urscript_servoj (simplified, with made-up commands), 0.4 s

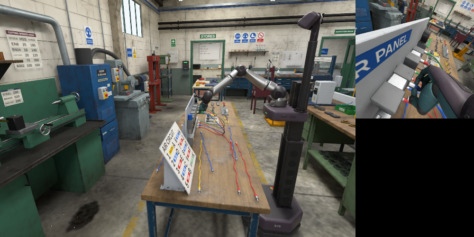R joints 16 61 37 74 97 -68 -39, 700 -58 203, 29 1 -96, 5 -100 0, 0, tips 18 36 105, 18 58 108, 6 45 63, -10 43 55, -22 42 50. Torso joints 880. Base. Camera 596 1656 709, 17 -94 -31, -99 -17 -2
servoj([0.2789, 1.0665, 0.6532, 1.2850, 1.6958, -1.1940, -0.6770])
rq_move(254)
set_thumb([0.018, 0.036, 0.105])
set_index([0.018, 0.058, 0.108])
set_middle([0.006, 0.045, 0.063])
set_ring([-0.010, 0.043, 0.055])
set_little([-0.022, 0.042, 0.050])
set_torso([0.880])
set_base([0.000, 0.000, 0.0000])

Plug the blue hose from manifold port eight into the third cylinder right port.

servoj([0.2786, 1.0654, 0.6551, 1.2776, 1.7001, -1.1981, -0.6869])
rq_move(235)
set_thumb([0.019, 0.030, 0.106])
set_index([0.018, 0.063, 0.107])
set_middle([0.006, 0.045, 0.062])
set_ring([-0.010, 0.043, 0.056])
set_base([0.000, 0.000, -0.0003])
